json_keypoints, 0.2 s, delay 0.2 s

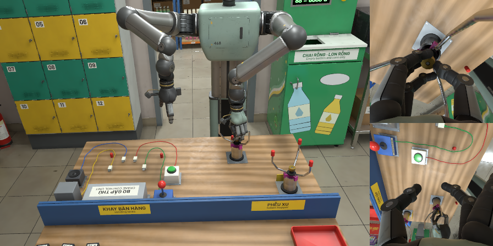R 540 -258 299, 0 0 -100, -95 -31 0, 38, tips 0 -29 145, 23 103 129, 0 27 146, -23 103 129. L 419 43 121, 4 3 -100, -82 -57 -5, 18, tips 0 12 143, 23 -6 143, 0 -24 148, -23 6 138. Base. Camera 1760 -17 996, -85 -12 -51, -11 99 -5
{"right": {"points": [539.8, -257.5, 418.6, 567.7, -248.6, 298.7, 512.5, -266.5, 298.5], "thumb": [0.0, -28.7, 144.5], "index": [23.0, 102.5, 129.3], "middle": [0.0, 27.0, 146.4], "ring": [-23.0, 102.8, 128.9]}, "left": {"points": [414.1, 38.7, 240.8, 403.5, 32.0, 119.9, 434.5, 53.5, 121.9], "thumb": [0.0, 11.6, 142.7], "index": [23.0, -6.1, 143.4], "middle": [0.0, -24.0, 147.9], "ring": [-23.0, 5.7, 137.6]}, "base": [0.0, 0.0, 0.000]}

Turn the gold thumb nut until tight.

{"right": {"points": [523.9, -270.5, 390.4, 548.1, -265.1, 270.5, 500.8, -276.2, 270.4], "thumb": [0.0, -24.7, 144.5], "index": [23.0, 102.8, 129.3], "middle": [0.0, 22.0, 146.4], "ring": [-23.0, 102.8, 128.8]}, "left": {"points": [419.1, 43.4, 240.6, 406.7, 36.9, 119.7, 441.3, 57.1, 121.7], "thumb": [0.0, 12.7, 142.7], "index": [23.0, -7.1, 143.5], "middle": [0.0, -24.6, 148.6], "ring": [-23.0, 4.2, 137.6]}, "base": [0.0, -0.2, -0.001]}
